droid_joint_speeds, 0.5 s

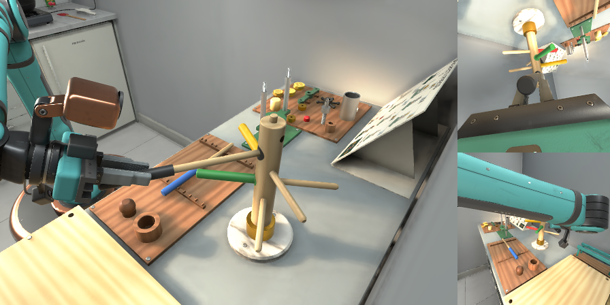R joints 16 9 90 64 79 -96, 806 -7 256, 35 82 -45, -92 39 0, 19. Camera 1182 -145 580, -60 52 -61, 67 74 -2

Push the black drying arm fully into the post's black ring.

[0.04, 0.01, 0.13, 0.38, 0.06, -0.20, 1.00]
